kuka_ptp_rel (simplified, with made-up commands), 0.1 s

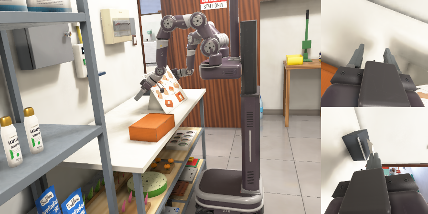R joints 41 54 47 65 -45 -68 -81, 558 -432 924, 98 1 -21, 21 0 98, 0. L joints 9 22 56 94 1 -37 -1, 510 258 929, 70 11 -71, 16 -99 -1, 56. Torso joints 780. Base. Camera -224 1868 1339, 33 -91 -27, -94 -32 -9

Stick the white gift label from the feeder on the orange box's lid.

R: PTP_REL {A1 1.09, A2 -2.17, A3 1.38, A4 2.13, A5 0.45, A6 -0.83, A7 -0.75}
R: GRIP(0.0)
